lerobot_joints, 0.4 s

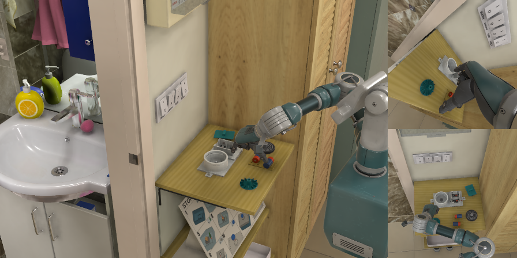R joints 100 54 -93 130 -123 92 -118, 484 -169 126, 3 -33 -94, 100 9 0, 72, tips 15 -12 123, 16 106 124, 6 44 75, -10 40 66, -21 39 60. Torso joints 626. Base. Camera -216 1143 1155, 49 -69 -53, -82 -57 -1
{"j1.pos": 100.3, "j2.pos": 54.4, "j3.pos": -93.5, "j4.pos": 129.7, "j5.pos": -123.4, "j6.pos": 92.3, "j7.pos": -117.6, "grip.pos": 75, "thumb_x.pos": 15.1, "thumb_y.pos": -12.3, "thumb_z.pos": 123.0, "index_x.pos": 15.5, "index_y.pos": 105.5, "index_z.pos": 123.8, "middle_x.pos": 5.8, "middle_y.pos": 43.5, "middle_z.pos": 74.7, "ring_x.pos": -9.9, "ring_y.pos": 40.1, "ring_z.pos": 66.3, "little_x.pos": -21.1, "little_y.pos": 38.8, "little_z.pos": 59.9, "t1.pos": 626.5, "forward.pos": 0.0, "left.pos": 0.0, "turn_left.pos": 0.0}

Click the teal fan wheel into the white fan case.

{"j1.pos": 108.8, "j2.pos": 54.2, "j3.pos": -104.3, "j4.pos": 129.8, "j5.pos": -121.7, "j6.pos": 87.1, "j7.pos": -114.0, "grip.pos": 69, "thumb_x.pos": 15.1, "thumb_y.pos": -6.3, "thumb_z.pos": 124.0, "index_x.pos": 15.5, "index_y.pos": 100.5, "index_z.pos": 124.8, "middle_x.pos": 5.8, "middle_y.pos": 43.5, "middle_z.pos": 74.6, "ring_x.pos": -10.1, "ring_y.pos": 40.3, "ring_z.pos": 65.7, "little_x.pos": -20.6, "little_y.pos": 38.7, "little_z.pos": 60.2, "t1.pos": 626.3, "forward.pos": -0.1, "left.pos": 0.0, "turn_left.pos": 0.0}
